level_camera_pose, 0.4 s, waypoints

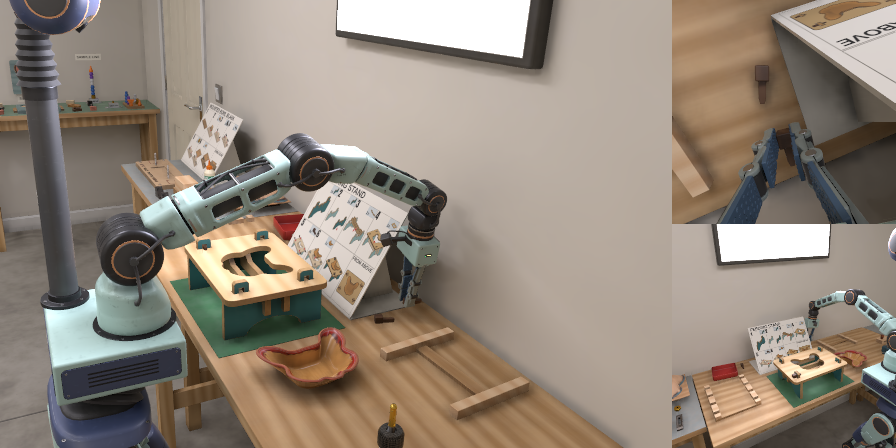R 209 709 1401, -7 98 16, -41 -17 90, 17. Base. Camera 768, 1 35 94, 100 -4 0
R552677600493598516459483590017 B500500500

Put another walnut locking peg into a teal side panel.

R548659588493599514440485579000
